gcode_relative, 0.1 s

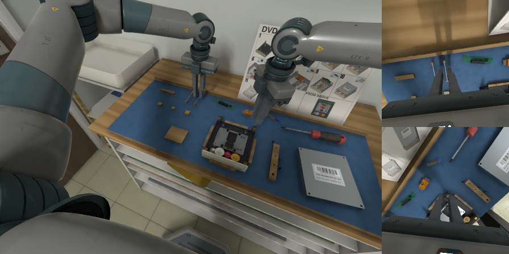R 573 -26 90, -1 0 -100, -86 -51 1, 18. L 666 223 48, 0 0 -100, -1 -100 0, 15. Camera 127 31 511, 59 25 -77, 39 -92 0

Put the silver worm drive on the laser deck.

T1 G91 G1 X16.6 Y-10.5 Z-0.5 A0.4 B-0.1 C-9.9 S18.5
